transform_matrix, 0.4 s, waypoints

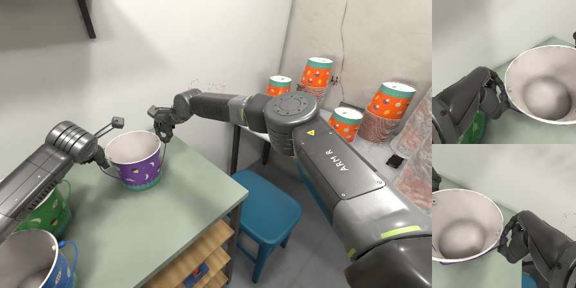R 714 -100 124, 3 23 -97, 96 26 9, 0, tips 18 36 106, 19 56 108, 6 45 63, -10 43 56, -22 42 51. L 662 89 122, 15 -16 -97, -94 -34 -9, 0, tips 18 -36 105, 19 -56 107, 6 -45 63, -10 -43 56, -22 -42 51. Base. Camera 92 -35 566, 72 -33 -61, -40 -92 1
right matrix: -0.277 0.960 0.030 0.714 0.938 0.263 0.225 -0.100 0.208 0.091 -0.974 0.124; gripper: 0.000; thumb: 0.018 0.036 0.106; index: 0.019 0.056 0.108; middle: 0.006 0.045 0.063; ring: -0.010 0.043 0.056; little: -0.022 0.042 0.051
left matrix: 0.314 -0.938 0.149 0.662 -0.927 -0.336 -0.165 0.089 0.205 -0.087 -0.975 0.122; gripper: 0.000; thumb: 0.018 -0.036 0.105; index: 0.019 -0.056 0.107; middle: 0.006 -0.045 0.063; ring: -0.010 -0.043 0.056; little: -0.022 -0.042 0.051
base: 0.000 0.000 0.000

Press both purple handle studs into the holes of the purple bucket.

right matrix: -0.283 0.959 0.031 0.713 0.936 0.269 0.227 -0.097 0.209 0.093 -0.973 0.124; gripper: 0.001; thumb: 0.019 0.051 0.098; index: 0.023 0.040 0.096; ring: -0.010 0.042 0.056; little: -0.021 0.042 0.051
left matrix: 0.314 -0.938 0.150 0.662 -0.927 -0.336 -0.164 0.086 0.204 -0.087 -0.975 0.122; gripper: 0.001; thumb: 0.020 -0.050 0.098; index: 0.022 -0.040 0.097; middle: 0.006 -0.044 0.063
base: 0.000 -0.001 0.000
